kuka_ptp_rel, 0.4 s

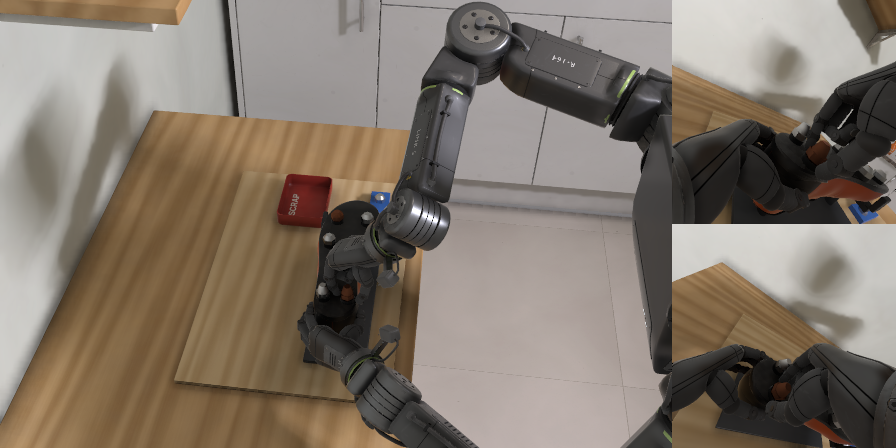R joints 102 23 -116 110 58 -77 113, 516 -62 150, -2 1 -100, 95 -31 -2, 14, tips 13 20 105, 13 58 106, 5 36 61, -8 33 53, -18 32 49. L joints 18 14 -33 93 62 -29 40, 533 -58 107, -1 -97 -26, -100 1 0, 59, tips 13 -5 105, 18 -78 106, 3 -77 106, -10 -75 102, -23 -73 92. Torso joints 715. Base. Camera 408 816 1118, 10 -72 -68, -99 -14 0

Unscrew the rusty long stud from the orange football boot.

R: PTP_REL {A1 10.40, A2 -19.71, A3 -16.64, A4 -19.27, A5 37.87, A6 0.00, A7 27.61}
R: GRIP(15.2)
R: SET_thumb({thumb_x 0.1, thumb_y -1.1, thumb_z 0.0})
R: SET_ring({ring_x 0.0, ring_y -0.1, ring_z 2.3})
R: SET_little({little_x 0.0, little_y 0.0, little_z 1.0})
L: PTP_REL {A1 0.00, A2 -0.07, A3 0.08, A4 0.16, A5 -0.32, A6 -0.17, A7 0.28}
L: GRIP(44.3)
SET_torso({t1 -1.0})
